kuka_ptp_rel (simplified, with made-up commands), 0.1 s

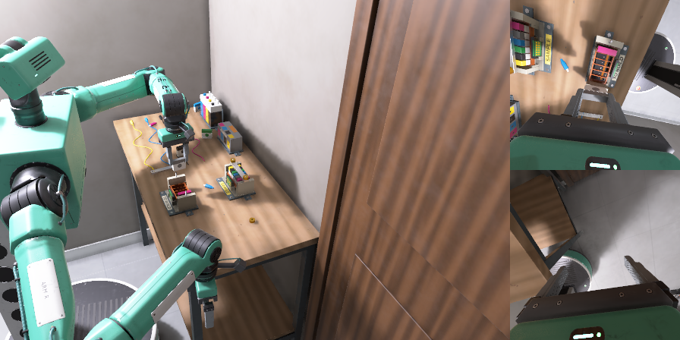R joints 26 72 -28 123 -104 98 -140, 440 -405 32, 0 0 -100, 0 -100 0, 110. L joints 86 39 -77 125 93 -100 10, 440 126 147, 0 0 -100, -97 -24 0, 45. Torso joints 547. Base. Camera 353 -1123 961, 23 79 -57, 97 -26 3

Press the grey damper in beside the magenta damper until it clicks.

R: PTP_REL {A1 0.07, A2 -0.01, A3 0.01, A4 -0.01, A5 0.05, A6 0.07, A7 0.00}
L: PTP_REL {A1 -0.36, A2 -2.64, A3 -0.59, A4 -1.21, A5 -0.94, A6 0.32, A7 0.27}
L: GRIP(35.0)
